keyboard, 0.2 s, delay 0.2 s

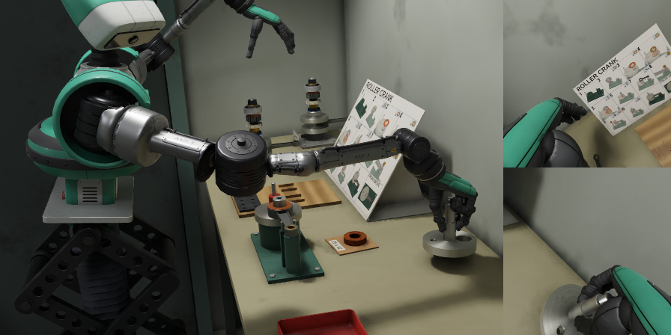R 364 574 1232, -1 100 0, 94 1 34, 16, tips 16 31 124, 24 61 125, 6 62 125, -10 43 56, -22 42 51. L 29 276 1798, 0 100 -1, -99 0 -15, 96, tips 15 12 123, 21 -106 124, 4 -106 125, -13 -107 122, -28 -104 102. Base. Camera 660, -3 32 95, 100 8 0

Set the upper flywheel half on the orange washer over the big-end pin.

R> x15
